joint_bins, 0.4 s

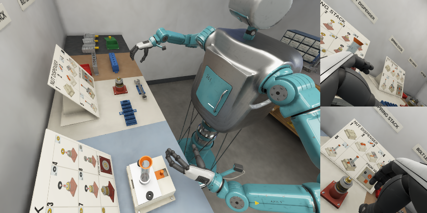R joints -39 58 49 133 54 -49 22, 406 -437 203, 37 0 -93, 93 1 37, 45, tips 15 17 124, 21 77 125, 4 77 126. L joints -1 68 -31 106 17 38 112, 394 223 155, 3 -100 -6, -98 -2 -21, 96, tips 15 12 123, 21 -106 124, 4 -106 125. Torso joints 347. Base. Camera 616 441 641, -32 -65 -69, -93 35 10

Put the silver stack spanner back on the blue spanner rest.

done
